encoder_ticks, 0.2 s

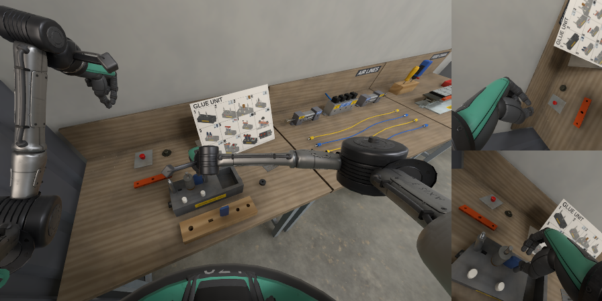R joints 66 19 -94 98 24 -64 76, 448 91 160, 8 6 -100, 94 33 9, 19, tips 15 30 124, 24 64 125, 6 64 125, -10 40 65, -22 39 59. L joints 41 30 -6 108 24 -106 -3, 520 321 401, 3 26 -97, -99 14 0, 0, tips 15 -38 124, 16 -56 125, 7 -43 75, -10 -40 66, -22 -39 60. Torso joints 419. Base. Head -2 47. Camera 82 -2 658, 68 -2 -74, -3 -100 0
2795,2260,974,3166,2321,1315,2910,19,15,30,124,24,64,125,6,64,125,-10,40,65,-22,39,59,2514,2392,1977,3276,2322,845,2017,0,15,-38,124,16,-56,125,7,-43,75,-10,-40,66,-22,-39,60,419,0,0,2048,2027,2584

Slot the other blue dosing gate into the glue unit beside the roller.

2790,2283,979,3209,2265,1315,2942,20,15,30,124,24,64,125,6,64,125,-10,40,66,-21,39,59,2514,2392,1977,3276,2322,845,2018,0,15,-37,124,16,-56,126,7,-43,75,-10,-40,66,-21,-40,60,419,0,0,2048,2027,2584
